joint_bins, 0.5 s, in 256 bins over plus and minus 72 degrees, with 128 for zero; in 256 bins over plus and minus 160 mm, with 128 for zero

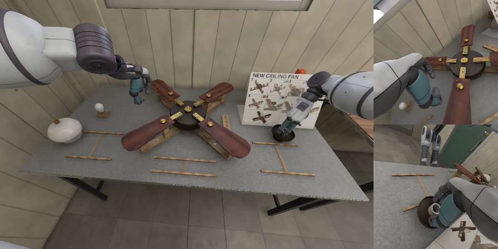R joints 113 47 -107 58 128 -94 -129, 747 -432 73, 0 0 -100, -70 71 0, 46, tips 21 25 153, 33 91 154, 9 91 154. L joints 144 68 -116 130 62 -65 67, 640 263 275, 0 0 -100, -100 3 0, 16, tips 24 -32 133, 26 -83 135, 9 -54 93. Torso joints 428. Base. Camera 217 13 619, 66 11 -75, 16 -99 0

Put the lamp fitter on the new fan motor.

128 128 128 128 128 128 128 31 128 139 127 128 119 128 128 119 128 128 128 128 128 128 128 128 34 128 128 128 128 128 128 128 128 128 128 128 128 128
